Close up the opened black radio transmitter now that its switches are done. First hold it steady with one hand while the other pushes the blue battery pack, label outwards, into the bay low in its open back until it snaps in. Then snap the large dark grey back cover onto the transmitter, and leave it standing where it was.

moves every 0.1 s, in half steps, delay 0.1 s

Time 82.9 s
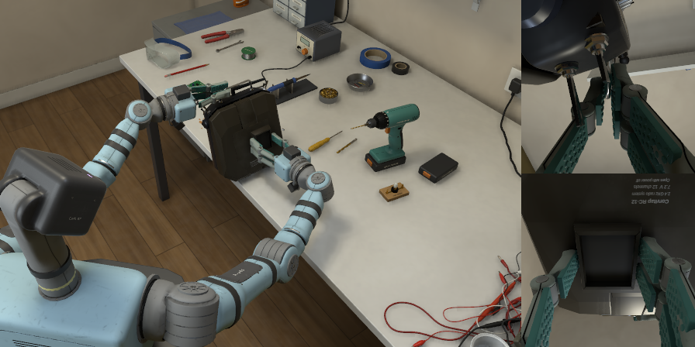C543 R503732529442508581418500442056e509732430 L475698540586504551450484585005e400709459

R498506511
R500506510
hold
hold
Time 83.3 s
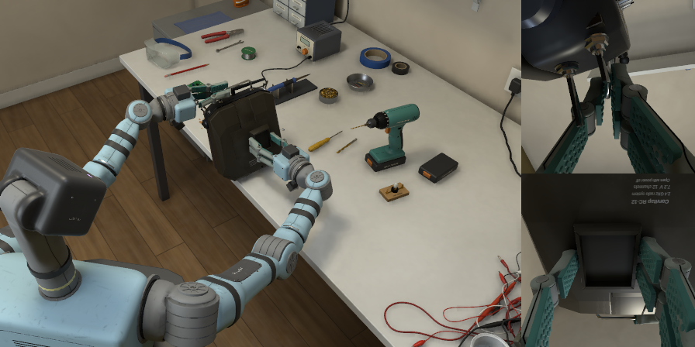C543 R502732530442508581419499442056e508731431 L475698540586504551450483585005e400709459

R500506513
R498506514
hold
hold
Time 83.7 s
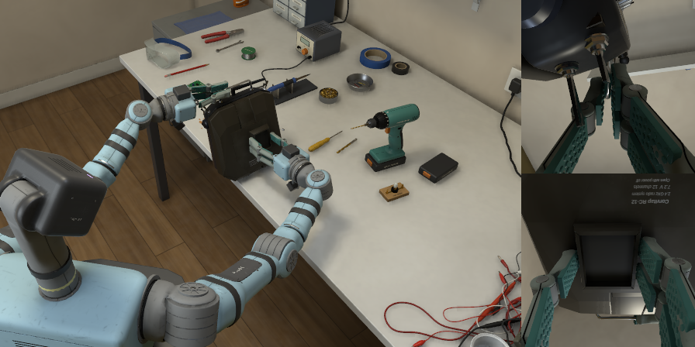C543 R502732530441508581419499441056e508730431 L475698540586504551450483585005e400709459

R502504509
R504502505
R504500505
R504500505500502503500
hold
